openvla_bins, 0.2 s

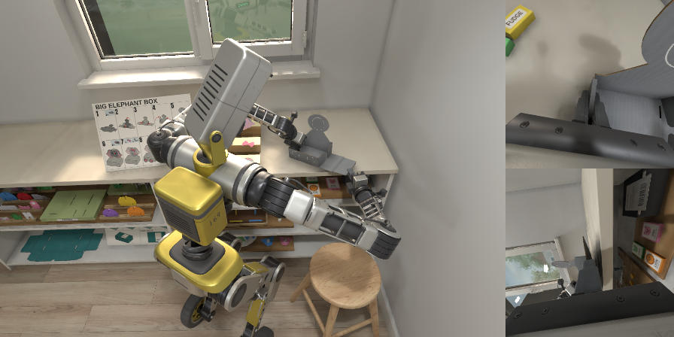R 401 13 1291, -10 -60 80, 16 78 61, 0. L 218 -116 1451, 46 28 84, 76 37 -54, 7. Base. Camera 923, -5 -74 -67

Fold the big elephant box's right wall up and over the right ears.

128 128 128 128 129 129 0 128 128 128 128 128 128 0 128 128 128
